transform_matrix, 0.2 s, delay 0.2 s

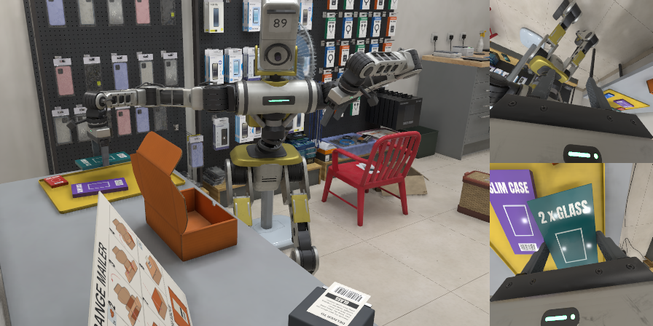R 111 -633 72, 0 0 -100, -89 -45 0, 87. L 324 123 250, -45 -21 -87, 58 -81 -11, 60. Base. Camera 1657 -360 602, -93 14 -34, 15 99 1
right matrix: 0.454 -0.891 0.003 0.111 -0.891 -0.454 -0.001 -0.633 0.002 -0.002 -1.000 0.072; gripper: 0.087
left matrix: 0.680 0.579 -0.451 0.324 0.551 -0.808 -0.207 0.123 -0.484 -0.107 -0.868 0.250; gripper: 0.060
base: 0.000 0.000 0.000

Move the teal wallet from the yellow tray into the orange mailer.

right matrix: 0.010 -1.000 0.002 0.194 -1.000 -0.010 -0.001 -0.558 0.001 -0.002 -1.000 0.101; gripper: 0.077
left matrix: 0.680 0.579 -0.450 0.324 0.551 -0.809 -0.207 0.123 -0.484 -0.107 -0.869 0.250
